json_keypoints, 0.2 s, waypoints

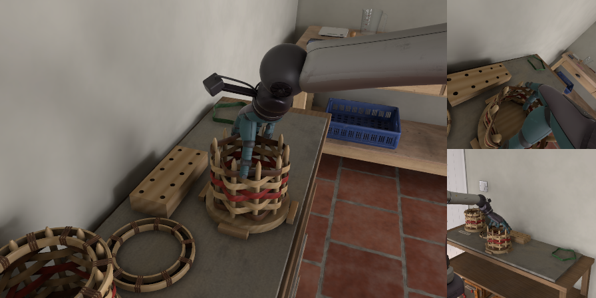R 567 56 142, 7 10 -99, 45 -89 -5, 96, tips 27 -22 119, 27 130 110, 5 72 125, -16 128 112, -22 42 51. Base. Camera 390 637 525, 31 -80 -52, -93 -36 1
{"arm": {"points": [558.9, 44.5, 260.9, 541.2, 107.7, 144.9, 593.5, 4.4, 138.6], "thumb": [27.4, -22.3, 118.9], "index": [27.5, 130.3, 110.5], "middle": [4.5, 72.4, 125.1], "ring": [-16.0, 127.8, 112.1], "little": [-21.5, 41.8, 50.5]}, "base": [0.0, 0.0, 0.000]}

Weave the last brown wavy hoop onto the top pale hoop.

{"arm": {"points": [563.6, 43.4, 238.7, 537.8, 107.8, 125.5, 590.4, 7.6, 113.7], "thumb": [24.8, -6.9, 124.3], "index": [21.3, 119.8, 117.6], "ring": [-5.5, 113.2, 119.4], "little": [-21.3, 41.4, 51.4]}, "base": [0.1, 0.0, 0.000]}
